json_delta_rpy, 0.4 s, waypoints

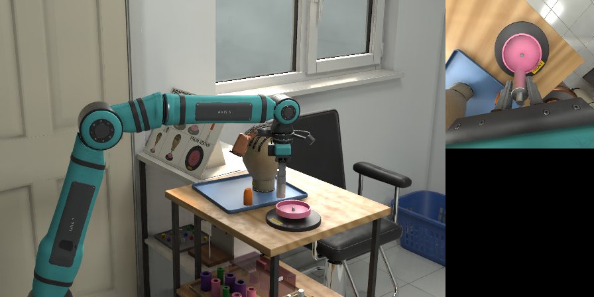R 771 -181 137, 1 0 -100, -54 -84 -1, 27. Camera -309 -1719 817, 47 83 -30, 87 -49 0

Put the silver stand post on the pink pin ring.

{"arm": {"position": {"x": 26.4, "y": -35.0, "z": -1.7}, "rotation": {"roll": -0.3, "pitch": 0.4, "yaw": 2.7}, "grip": 0.00}}
